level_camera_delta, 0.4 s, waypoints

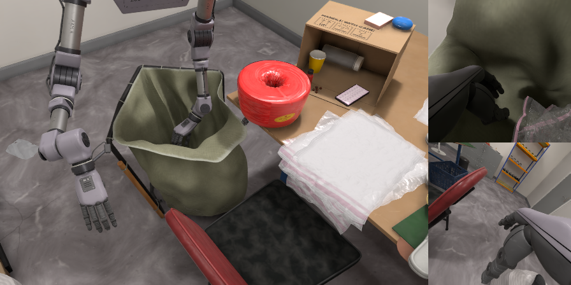R -304 944 627, 8 100 -5, 41 -8 -91, 96, tips 15 -12 123, 26 105 124, 5 106 125, -16 106 122, -40 102 103. L -133 1298 1243, -3 97 -26, 88 14 45, 32, tips 15 -23 124, 23 -70 125, 5 -70 126, -13 -70 122, -33 -71 110. Base. Camera 1746, 1 72 70, 100 -2 0

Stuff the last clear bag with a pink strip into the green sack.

L500481499499500503508t500505500i500495500m500494500r500494500l499495500 B500500500
